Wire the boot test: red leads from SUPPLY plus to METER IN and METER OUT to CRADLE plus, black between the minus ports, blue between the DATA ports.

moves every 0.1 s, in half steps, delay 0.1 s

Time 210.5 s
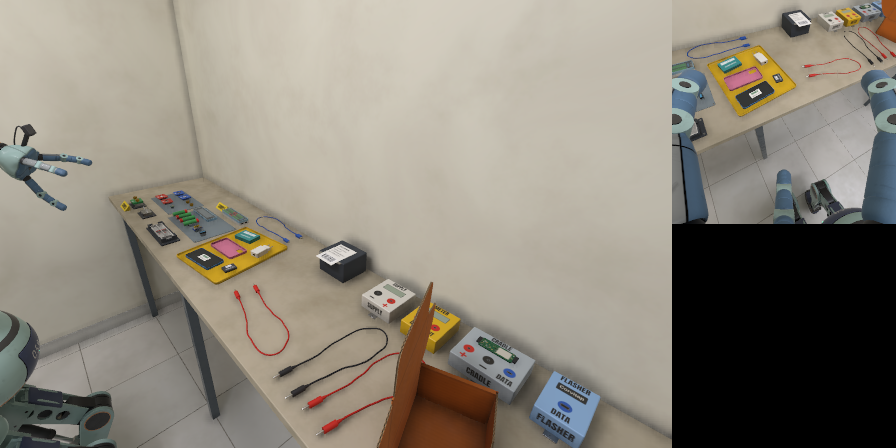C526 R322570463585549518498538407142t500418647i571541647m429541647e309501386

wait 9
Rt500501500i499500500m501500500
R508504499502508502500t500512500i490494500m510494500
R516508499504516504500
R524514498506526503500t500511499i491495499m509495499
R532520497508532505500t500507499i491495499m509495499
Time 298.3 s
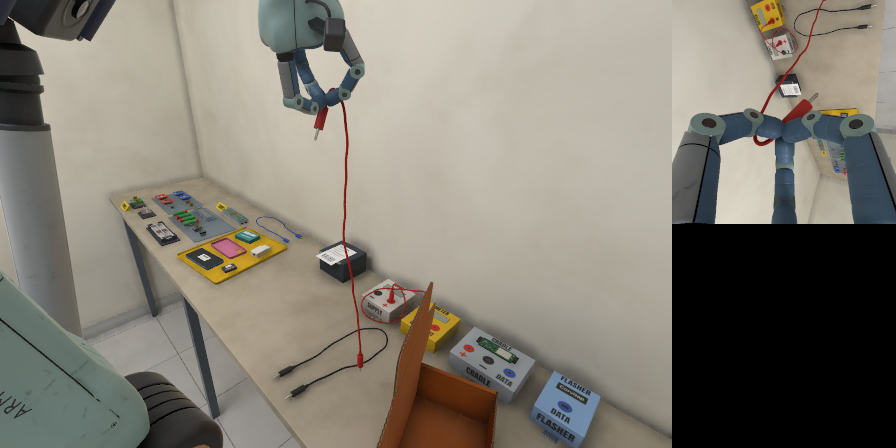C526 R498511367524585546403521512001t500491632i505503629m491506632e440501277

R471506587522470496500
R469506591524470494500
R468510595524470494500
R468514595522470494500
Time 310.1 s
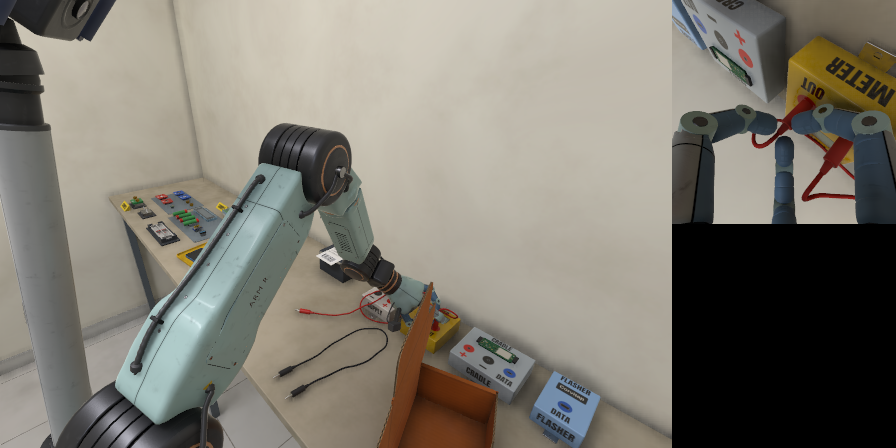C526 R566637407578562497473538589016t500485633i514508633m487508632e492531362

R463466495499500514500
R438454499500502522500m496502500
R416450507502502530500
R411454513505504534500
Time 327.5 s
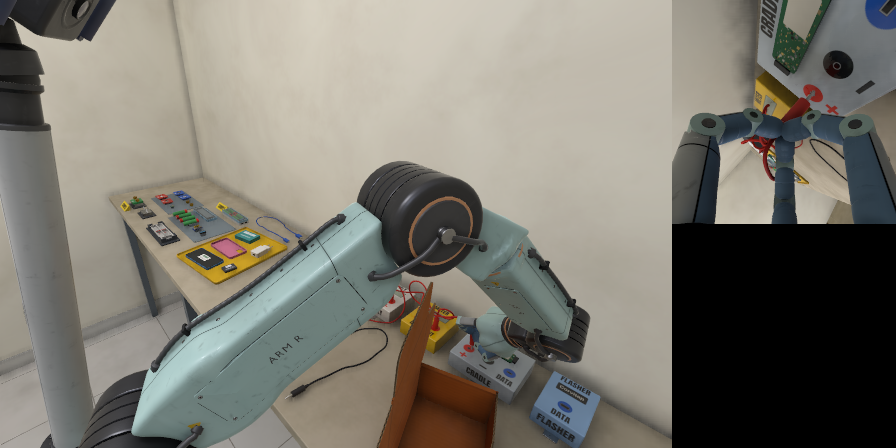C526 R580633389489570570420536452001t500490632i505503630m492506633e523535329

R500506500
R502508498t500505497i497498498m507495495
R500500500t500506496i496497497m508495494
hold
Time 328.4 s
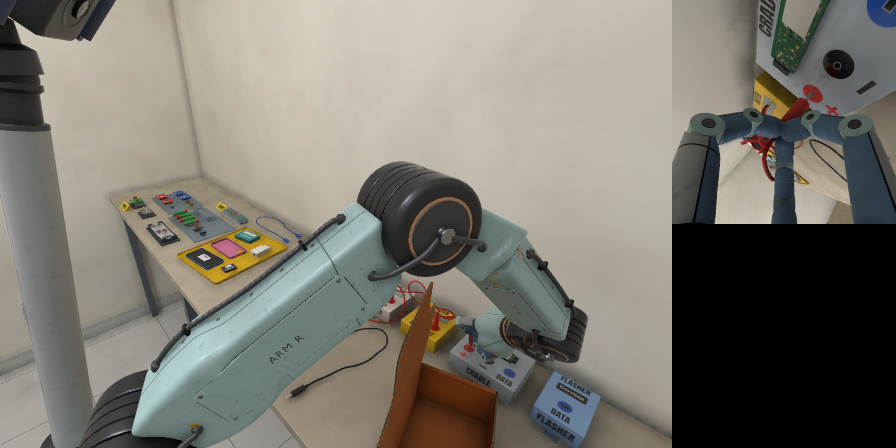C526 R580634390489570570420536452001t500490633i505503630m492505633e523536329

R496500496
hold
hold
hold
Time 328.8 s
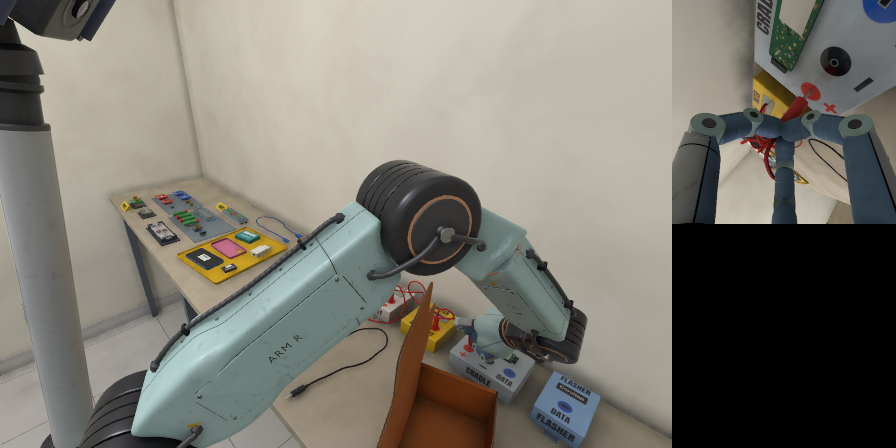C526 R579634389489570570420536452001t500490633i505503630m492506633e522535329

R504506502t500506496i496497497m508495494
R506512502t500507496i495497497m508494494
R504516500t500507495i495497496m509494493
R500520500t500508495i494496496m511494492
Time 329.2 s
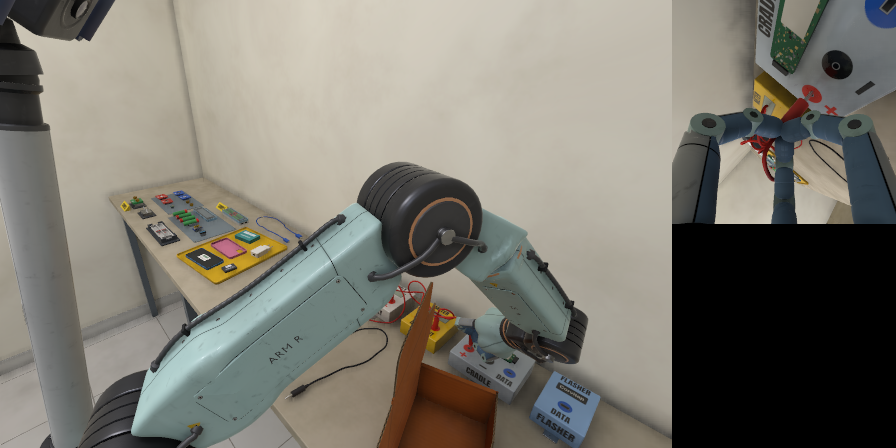C526 R580634389489570570420536452001t500490633i505503630m491505633e523536329

R498524500t500510494i493496495m512493491
R498528502t500510494i493496495m513493490
R498532502
R500534502
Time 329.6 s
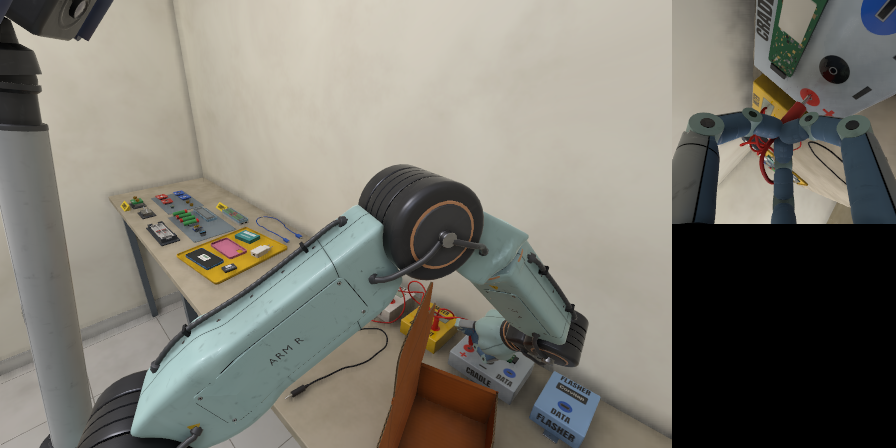C526 R580635389489570571420537452002t500490632i503503629m488506634e524537329

R502530502t500506498i497496497m512495492
R500512500t500506497m510497493
Ri494494495m511496493
Rt500507496i494494494m511496492
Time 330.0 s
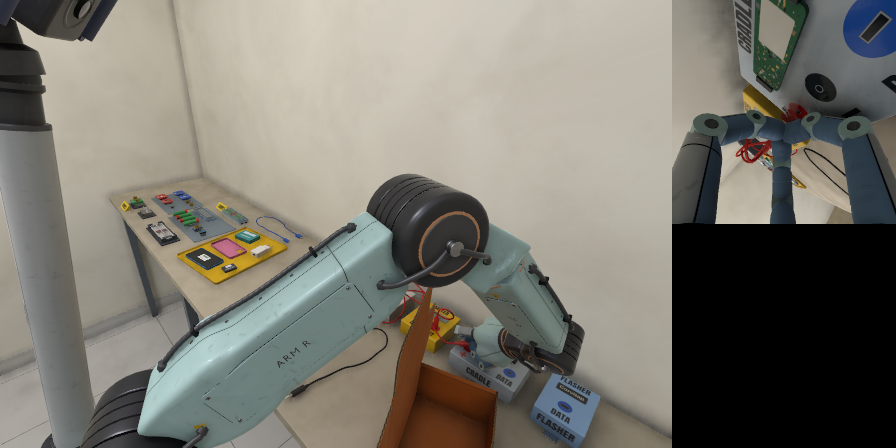C526 R580640389489570570420536452000t500493631i503505630m492502632e525539329

Ri493493494m512495492
Ri493493493m512495491
R500500500t500506496i495494495m510496493
Rt500501499i500497499m504499497
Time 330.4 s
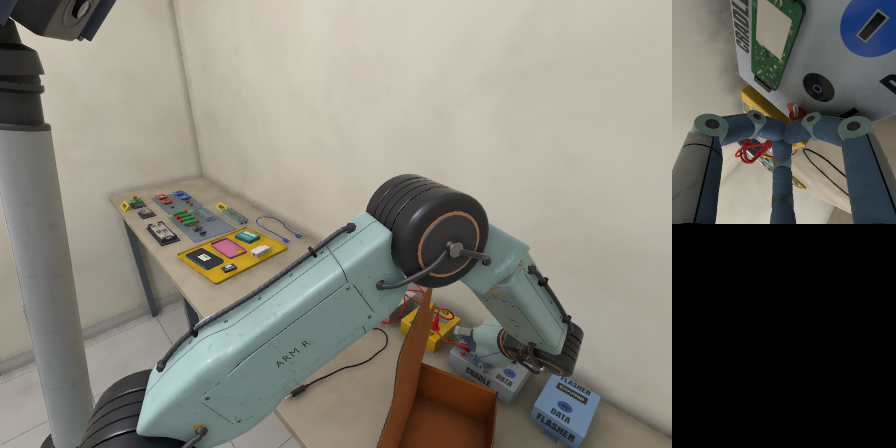C526 R580641389489570570420536452000t500493631i503505630m492502632e525539329

R500498500t500500501i502498500m503500499
R500492500t500501500
R500486500t500501499i501498500m503500498
R500486500t500501499
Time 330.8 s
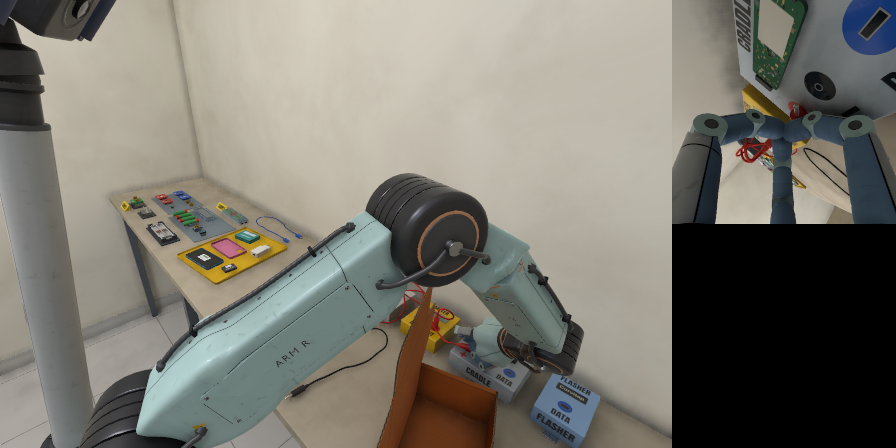C526 R580640389489570570420536452000t500492632i505505631m492503633e525539329

R500488500
R500490500
R500492500
Rt500502499
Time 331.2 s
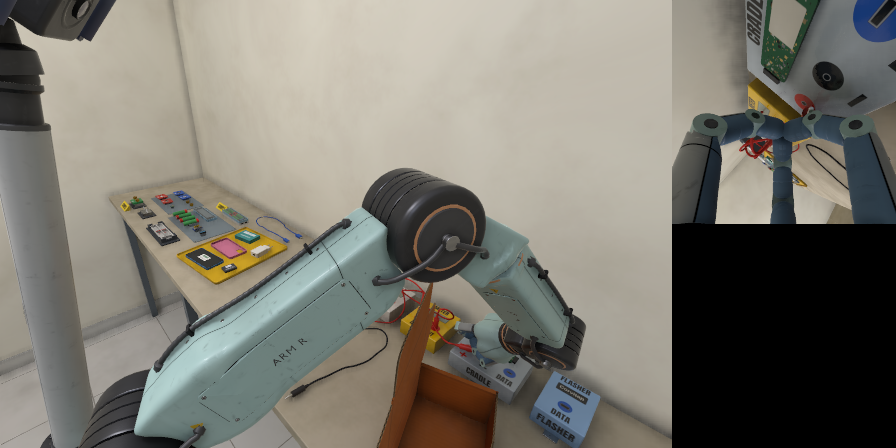C526 R580637389489570570420536452000t500492632i505504631m492503633e524537329

Ri500498500
Rm504499498
hold
R500496500496498498500t500500499i501498500m503500498
R500490502492494495500t500495500i506501501m498503499
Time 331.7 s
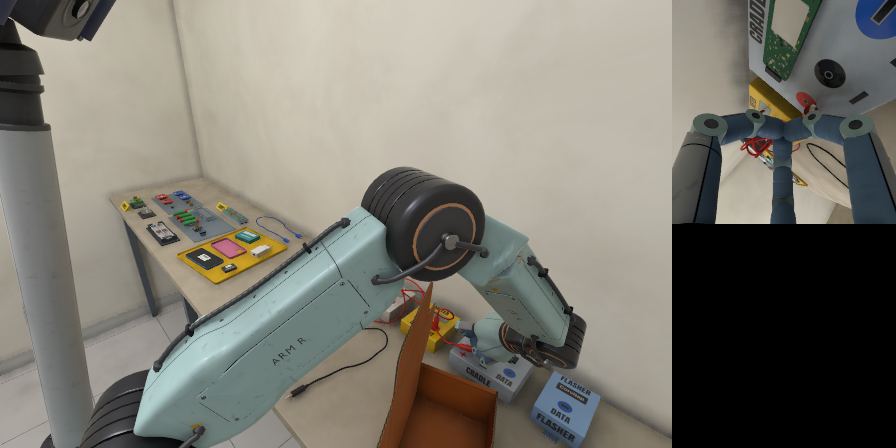C526 R580637389489571570420536451000t500492632i505504631m492503633e524537329

R500482502483490491500t500489501i511504502m492506500
R498476504475486488500t500489501i512506501m490506500
R497476506473484484500i508505501m492505501
R496480504471484484500
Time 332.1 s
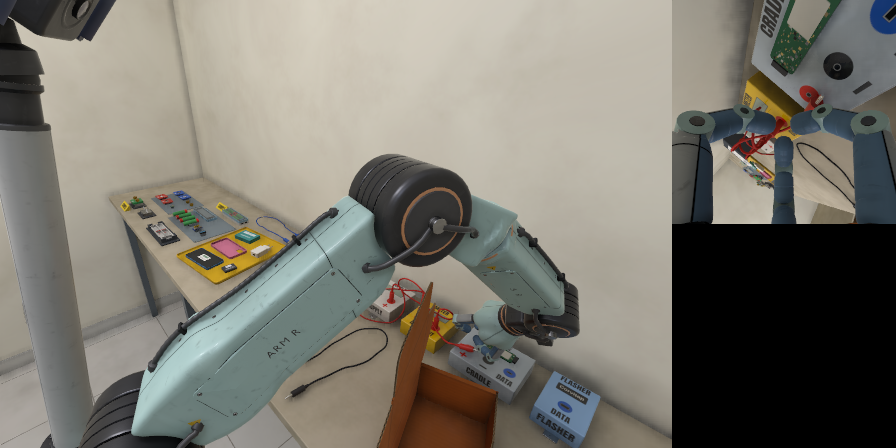C526 R580633389489581558427533440019t500482633i516508632m485508632e521534331

R495482506469484485500
R491486509469482485500
R489488509469482485500
R489492509469484485500
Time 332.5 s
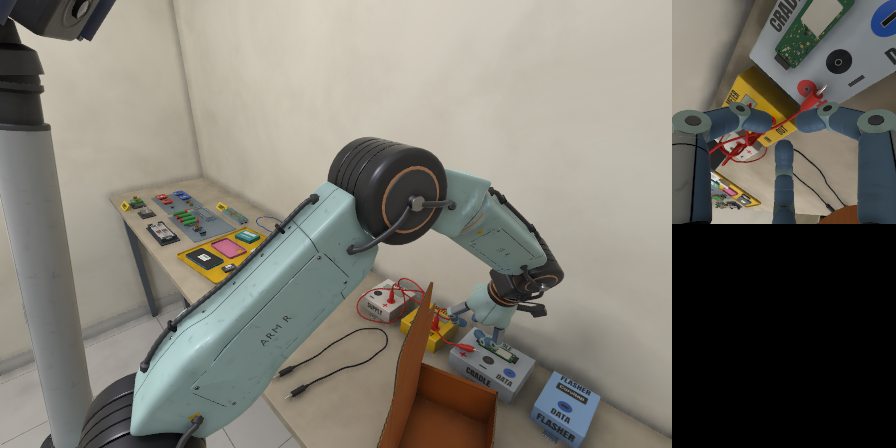C526 R579629390493593537440526425025t500480633i518510633m483510633e515530335

R489492511470484482500
R487494511470482482500
R485496511471482484500
R485498511471484484500
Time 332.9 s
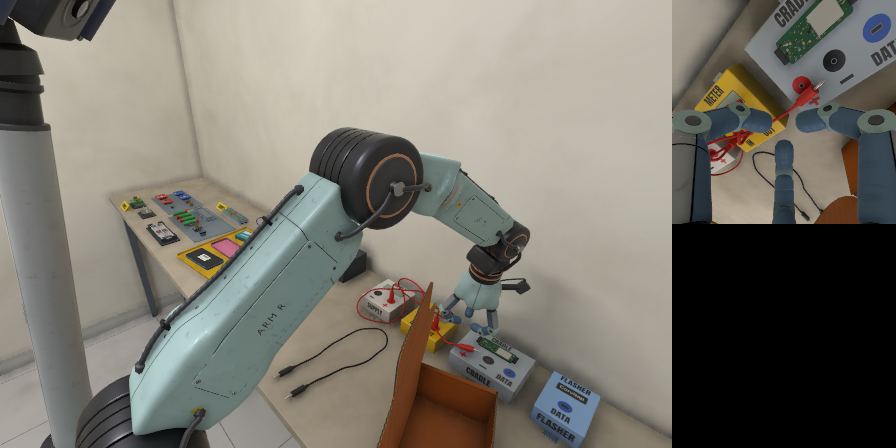C526 R576628392503599515453515413025t500480633i518510633m483510633e510529341

R485498511470484482500
R485498509470482482500
R483500507470482482500
R483500507469482485500
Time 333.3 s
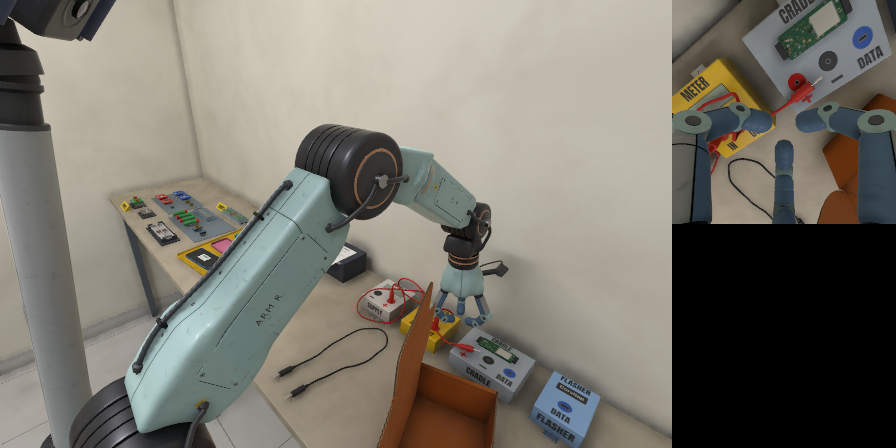C526 R574627394515599494465500406025t500480633i518510633m483510633e506529347

R483500509471484484500
R483500509477486486500
R483500507481488490500
R486500505485492491500
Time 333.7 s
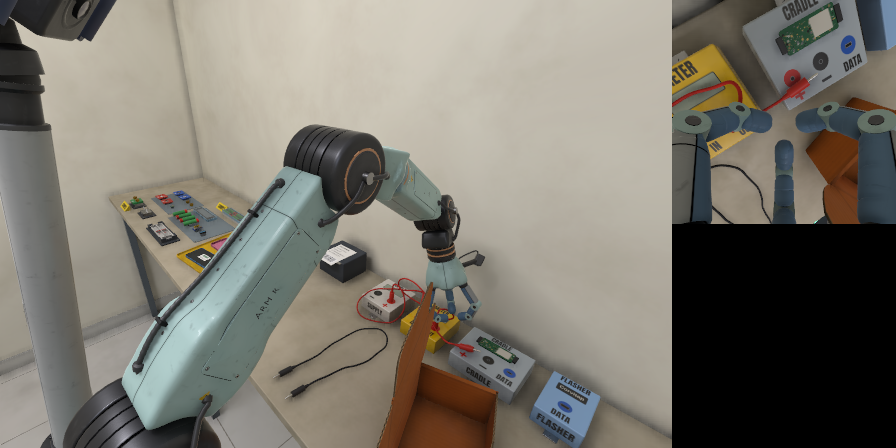C526 R570627395527594478475484404025t500480633i518510633m483510633e502530353

R492500505492494495500
R498500502
hold
hold
R508512495500498500500
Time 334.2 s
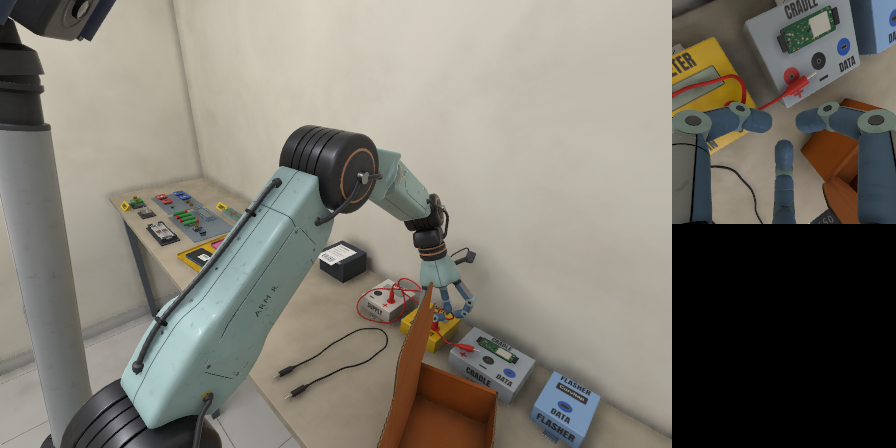C526 R569627396531591474478480405025t500480633i518510633m482510633e500530355

R517524489500496500500
R527534482500496500500
R532540479500494500500
R531540481500494500500
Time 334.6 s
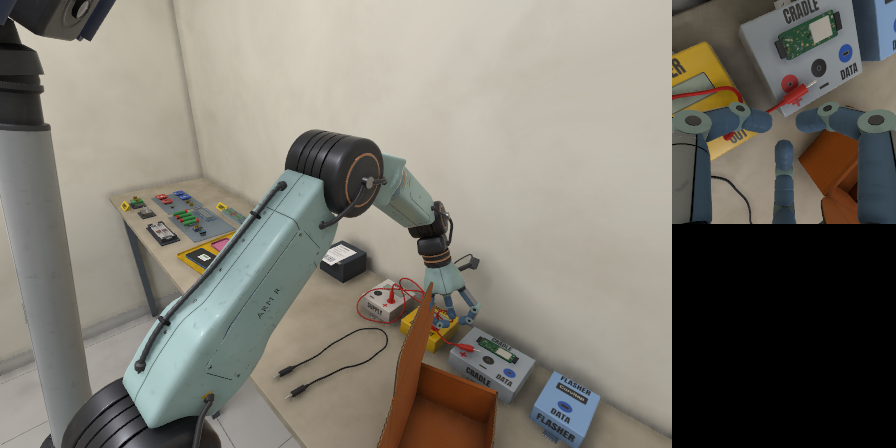C526 R572632394531591474480480404025t500480633i518510633m483510633e502532355

R525538484500494500500
R513530493
R504524498
R500514500
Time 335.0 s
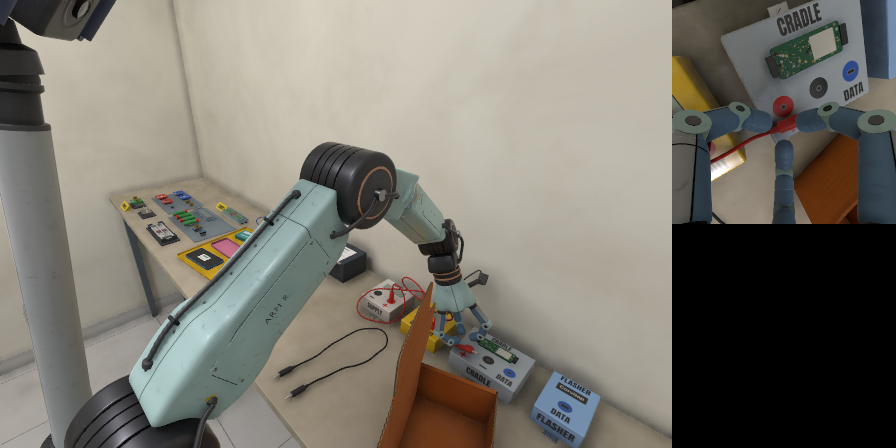C526 R578640391532591475484480403025t500480633i518510633m482510633e506536355

hold
hold
hold
R498502498500504500500
R496504496500508500500
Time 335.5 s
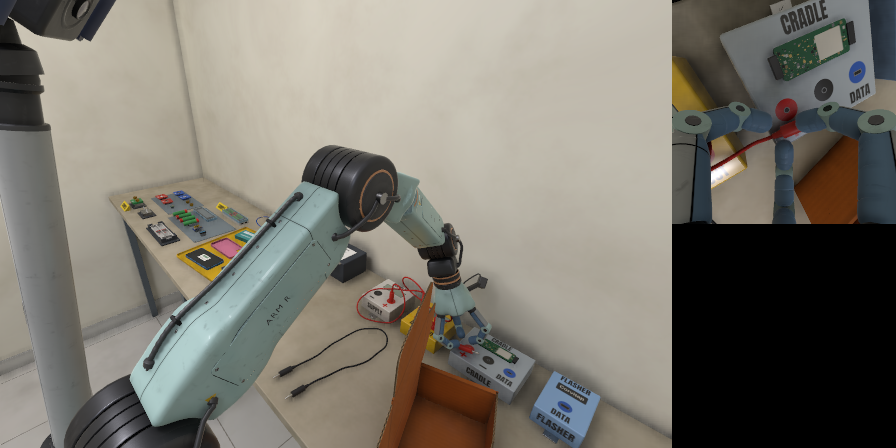C526 R578641391532591475484480403025t500480633i518510633m482510633e507537356

R496506494500510498500
R493506493498510498500
R493506493498508500500
R496508494
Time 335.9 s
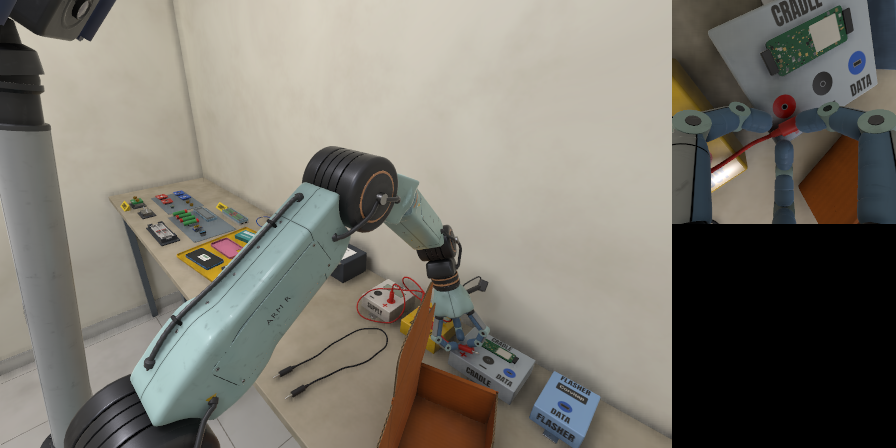C526 R577642389531591473477479405025t500480633i518510633m482510633e507538356

R498510494500502500500
R498510494
R498510494
R502500502
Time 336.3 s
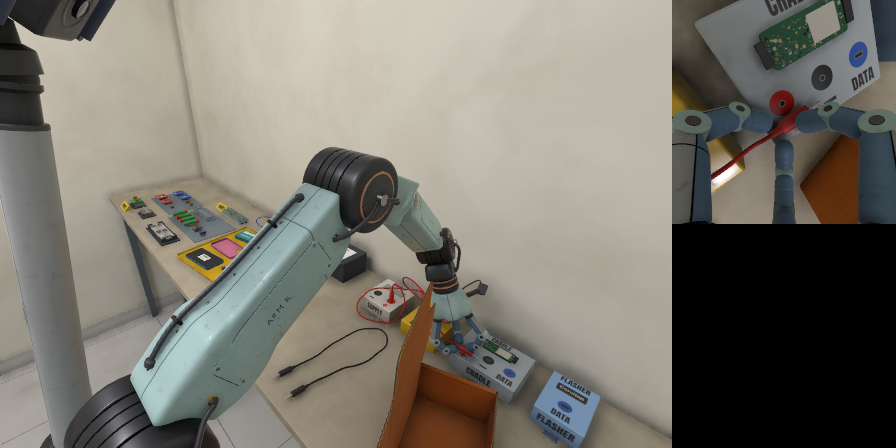C526 R576644388531591472475479405025t500480633i518510632m483510633e507538356

Ri500500501
R502500502
hold
hold
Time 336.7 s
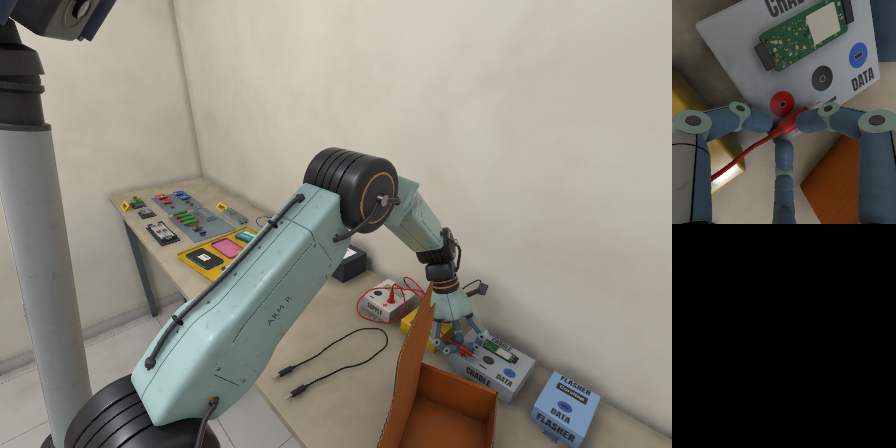C526 R576644388530591472475479405025t500480633i518510632m483510633e507538356

hold
R500502500t500501499i499500499m501499499
R502504500502500502500t500503498i496498498m504498498
R502506500t500505497i493496496m507496496
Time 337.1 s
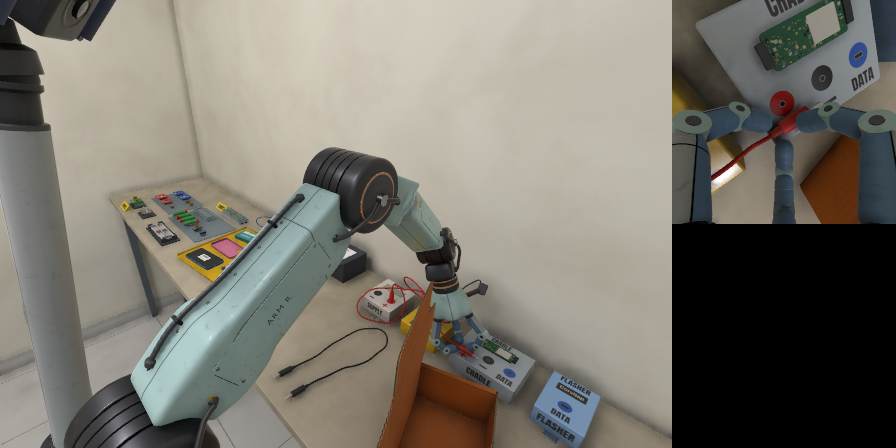C526 R576644388530591472475479405025t500480633i518510632m483510633e507538356

R500506500t500504498i495497498m504497497
R498506500t500503499i495497499m504497498
R500506500t500501500i498499501m501499500
R500508500t500502500i497499501m503499500
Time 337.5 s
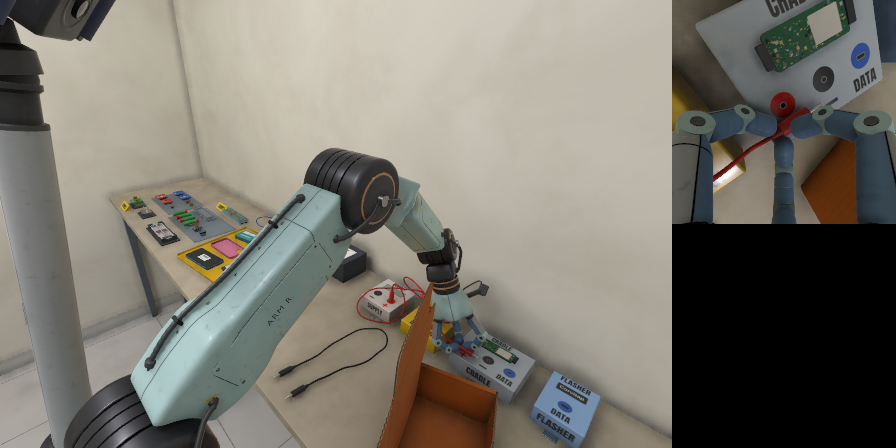C526 R576644388530591473475480405013t500484630i513507628m488507629e507538356

Rt500503499i497498500m503499499
Rt500503499i497498501m503498499
Rt500503500m504498499
Rt500502500i496498501
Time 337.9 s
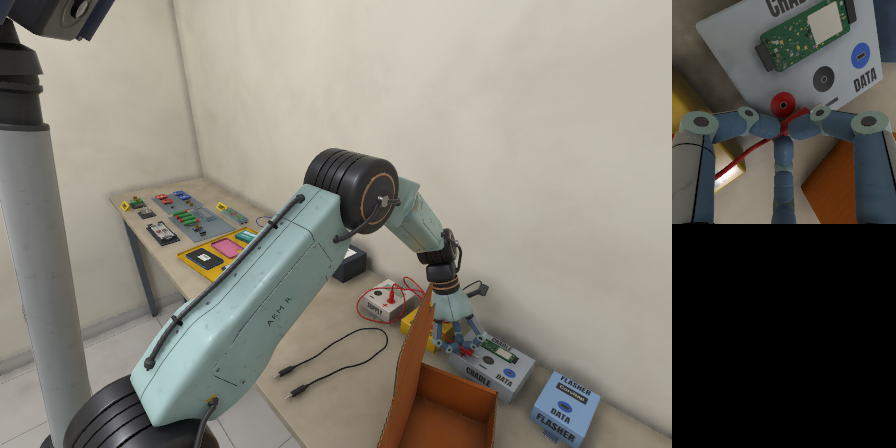C526 R576644389530591473475480405009t500487630i511506627m489506630e507538356

Rm504498498
Rt500503499i498499502m504497498
Rm504497498
Ri499500503
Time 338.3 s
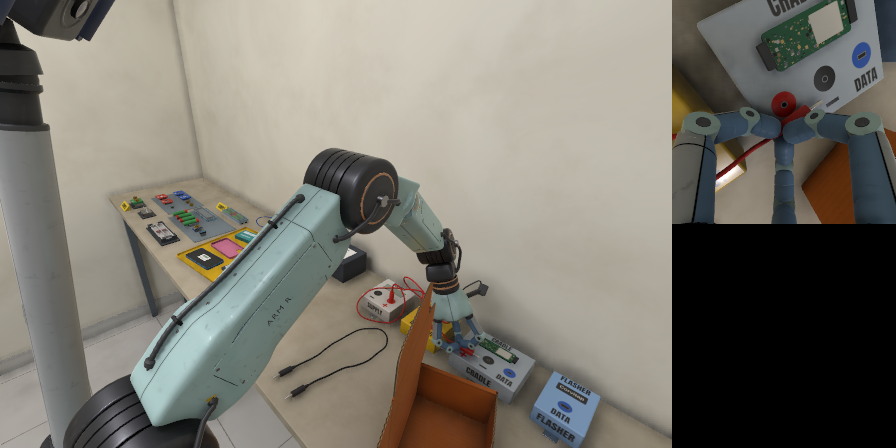C526 R576644389530592473475480405005t500488631i507504626m490506630e507538356

Rt500503498m504497497
Ri500500503m505497497
Rt500503499
Rt500504499i499500503
R502504498
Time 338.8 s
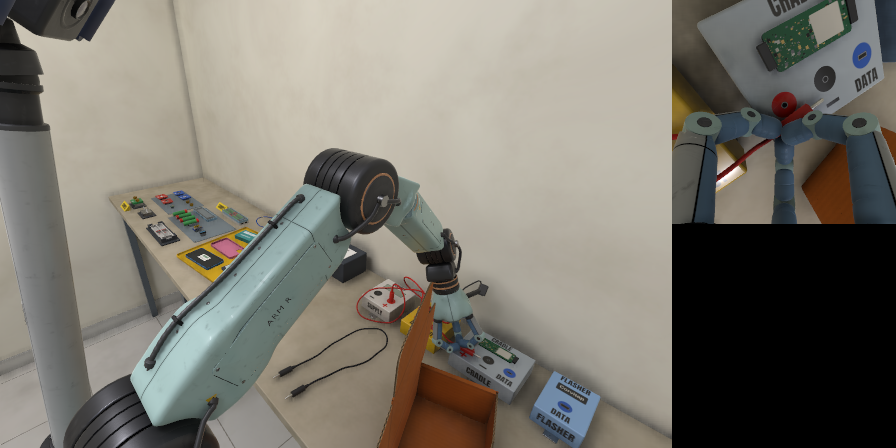C526 R576644389530592473475480405003t500489631i506503625m491506631e507538356

R502500498t500504498m506496496
R500498498i498499502
R500498498t500505497
R500496500t500503498i500500502m505497497
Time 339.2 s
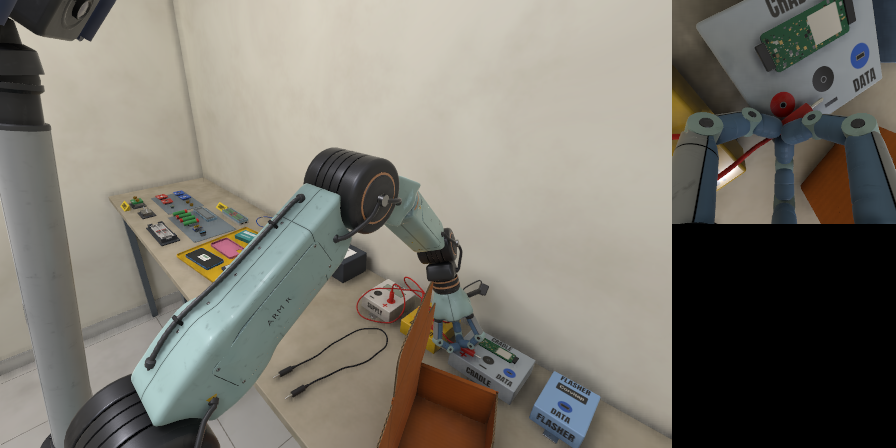C526 R576644388530592473475480405002t500489632i505503627m491506632e507538356

R500494500t500504498i500500502
R500492500
R500490500
R500490500
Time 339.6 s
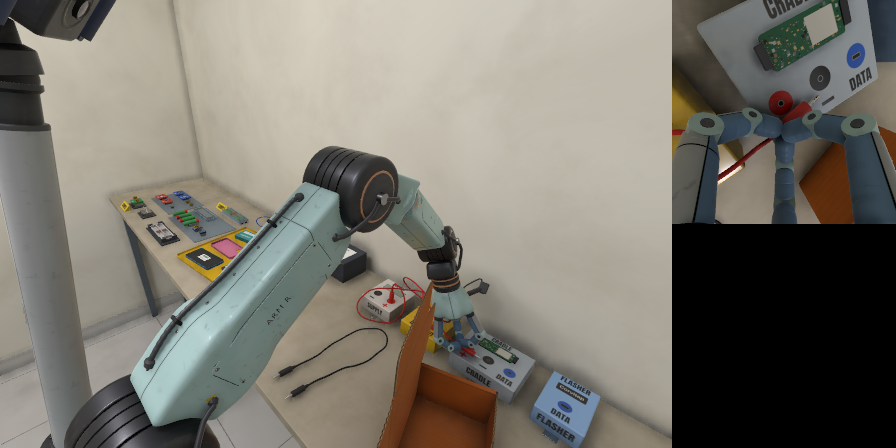C526 R576642388530592473475480405002t500490632i506503628m491506632e507537356

R500488500
R500486500
R500484500
R500480500i498499500m505496496
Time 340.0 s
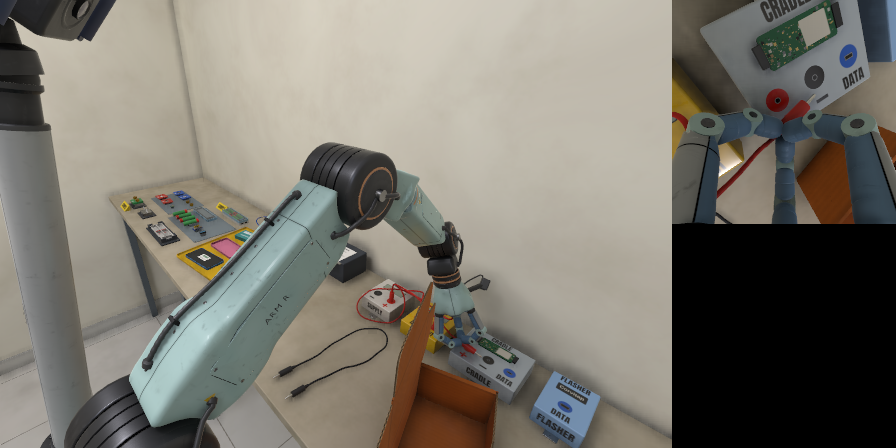C526 R576640388530592473475480405002t500490632i506503629m492506632e506536355

R500478500
R502476500
R502478500
R500488500
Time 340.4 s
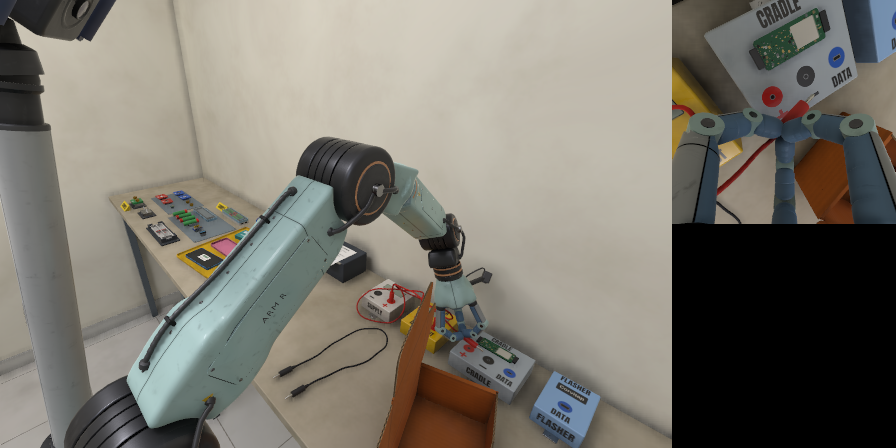C526 R576635388530592473475480405002t500490632i505503629m492506632e505534354

hold
hold
R500500500
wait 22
R502494502504504504500
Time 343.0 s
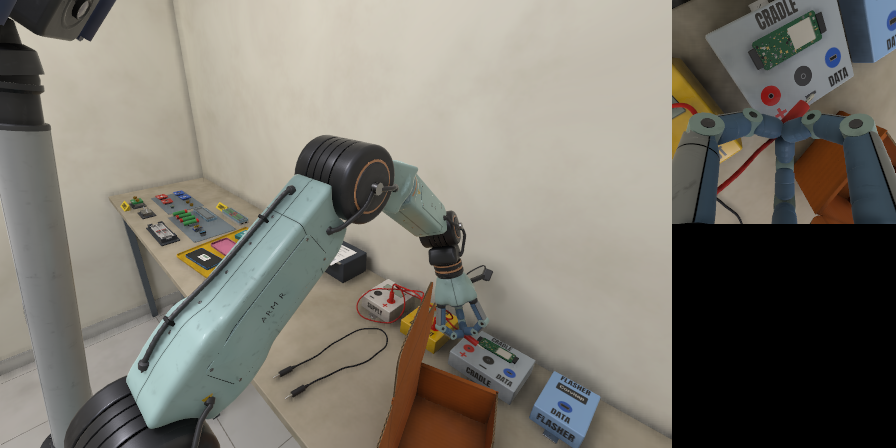C526 R576634388530592473475480405002t500490632i505503629m491506632e505533353

R504490504511508507500
R508486503519512510500
R508484503525514514500
R506486502526516518500
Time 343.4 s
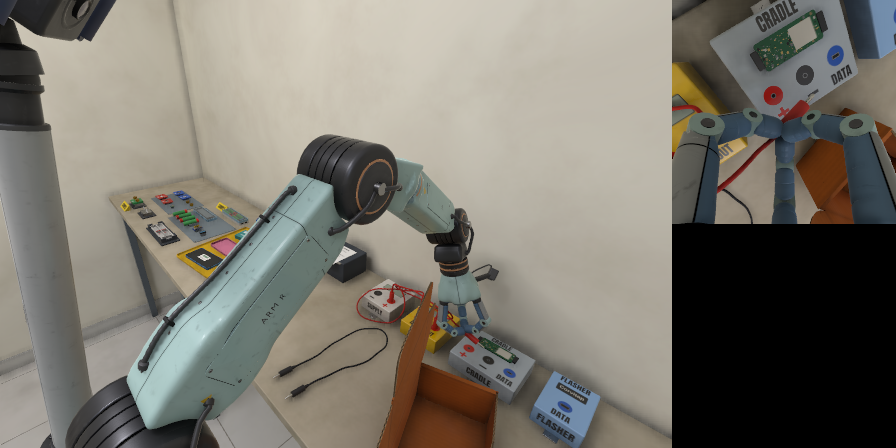C526 R577632389524595479471486405002t500490632i505503629m491506632e506532351

R504488500526516518500
R504490500528516518500
R506492500528516518500
R506494500527516516500
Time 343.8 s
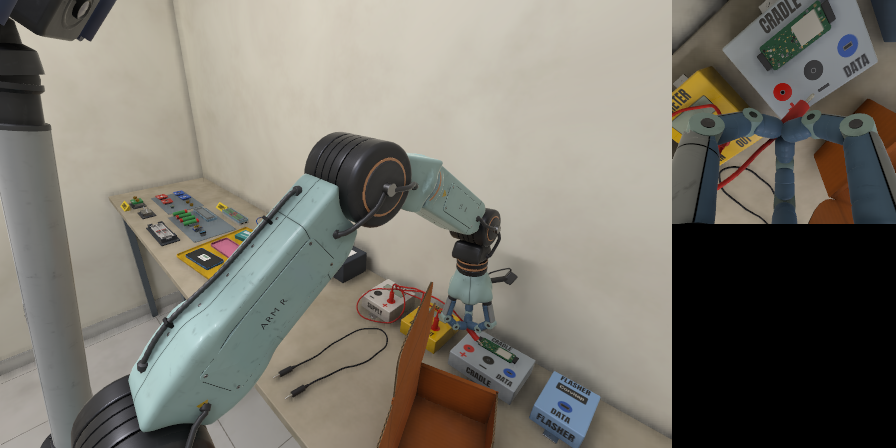C526 R577630390510599496461500408002t500490632i505503629m491506632e509531346

R504494500527516516500
R502494498528516518500
R502494496527514516500
R503494494529514516500
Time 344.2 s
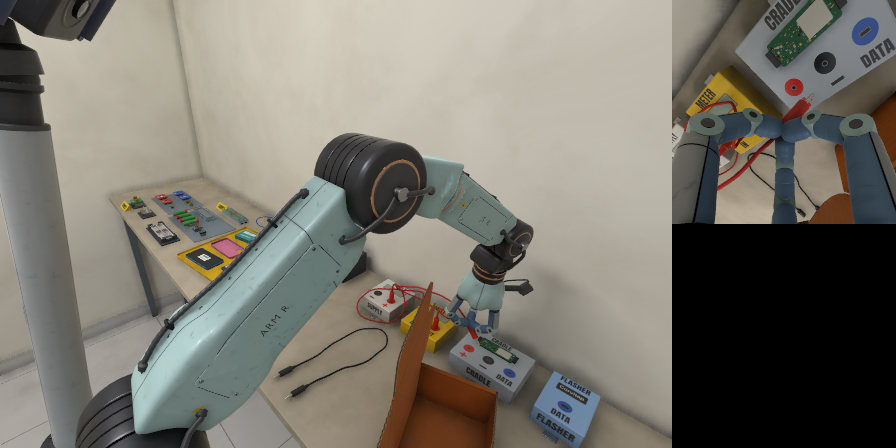C526 R578628390498599516449513415002t500490632i505503629m492506632e512530341

R504494496529514516500
R504496496529514516500
R504496498529514514500
R504498498529514514500
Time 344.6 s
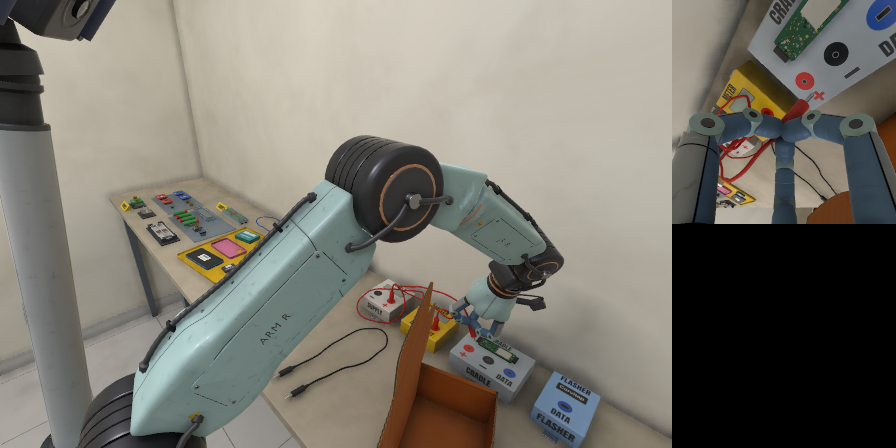C526 R578627390490592537439524425002t500490632i505503629m492506632e515530335

R506500498529516514500
R508504497529516514500
R508508497529514512500
R508508495527514510500
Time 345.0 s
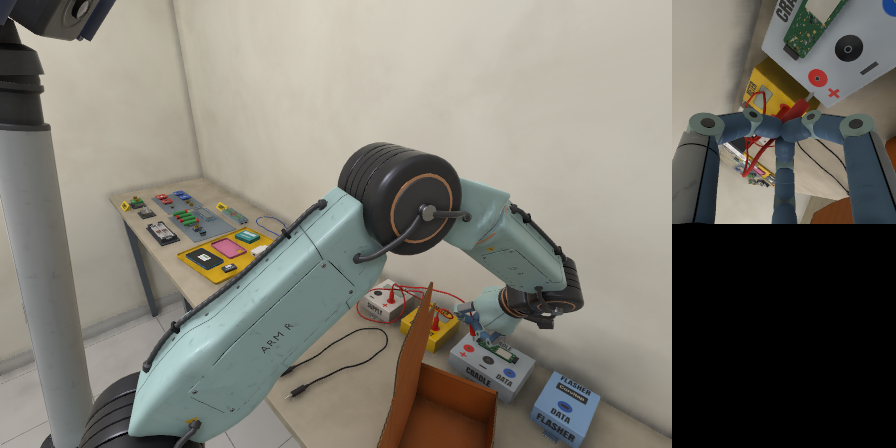C526 R579627390487580558428532439002t500490632i505503629m492506632e518531331

R508510495523512508500
R506510498517510507500
R504508498512506505500
hold
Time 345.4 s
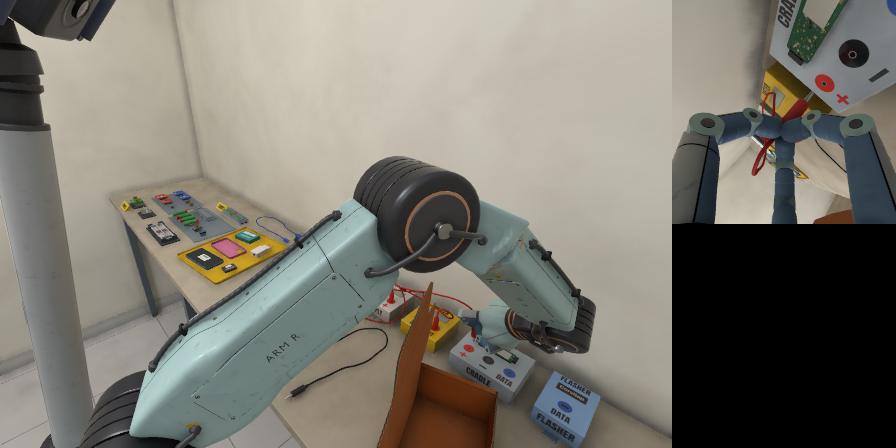C526 R581629390488569572421537451002t500490632i505503629m492506632e522534328

R500502500502502502500
hold
hold
hold
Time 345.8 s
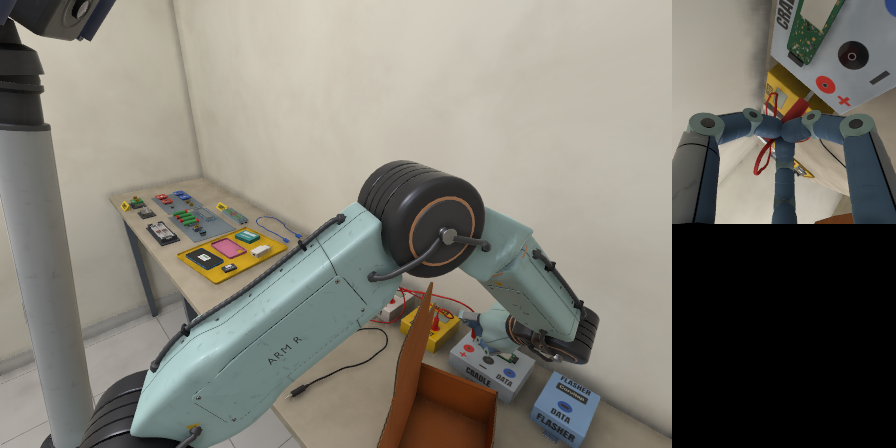C526 R581629390488566574419537454002t500490632i505503629m492506632e523535327

hold
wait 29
R498508500500500504500
R496514498501500508500
R496516498501500510500
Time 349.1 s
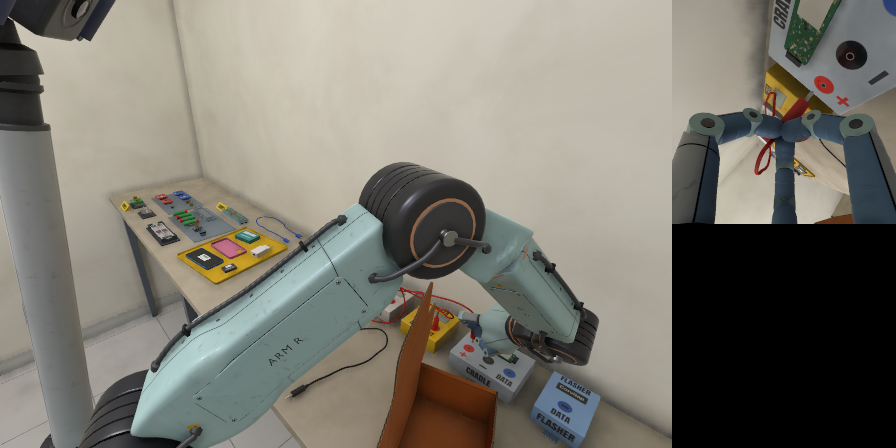C526 R580630390486566574419535454002t500490632i505503629m492506632e523535328

R498512500503500508500
R498508500
hold
R500500500
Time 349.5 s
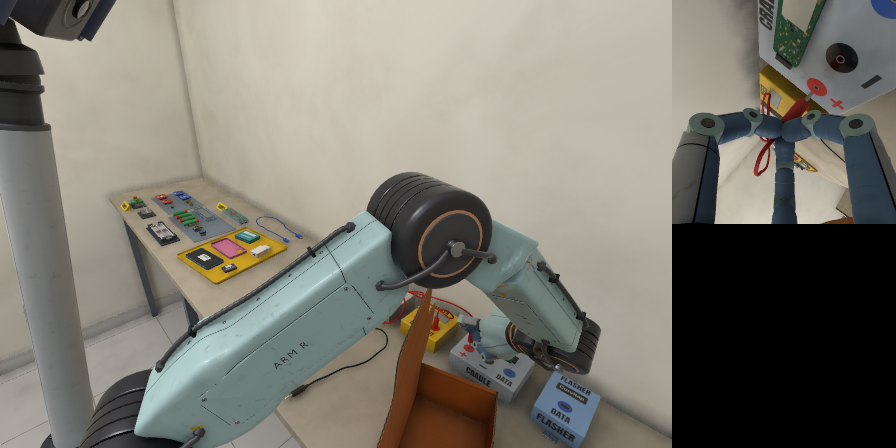C526 R580632390484564575417532454002t500490632i505503629m492506632e525538328

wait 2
R502502498
R504504496
R504506496
R500506500
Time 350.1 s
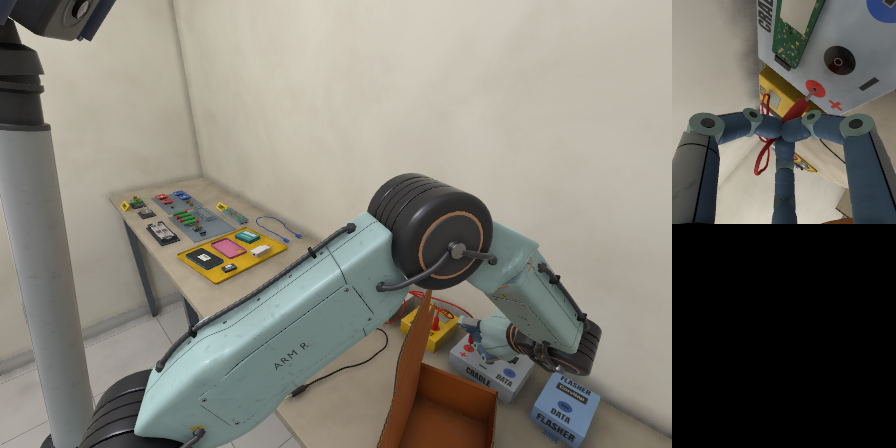C526 R580633389484564575417532454002t500490632i505503629m492506632e526539327

R496506504
R494506504
R496506502
R500506502
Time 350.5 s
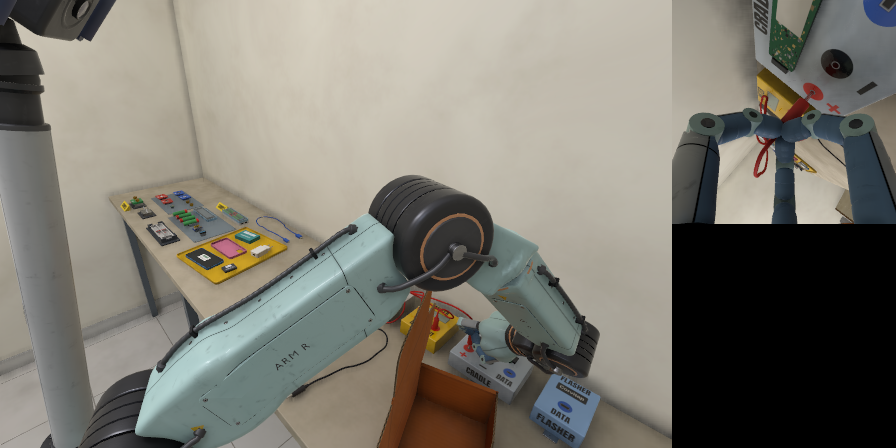C526 R580634390484564575417532454002t500490632i505503629m492506632e526539328

R500508500
R500508500
Rt500505497i498499499m506496496
Ri497498499m507495495
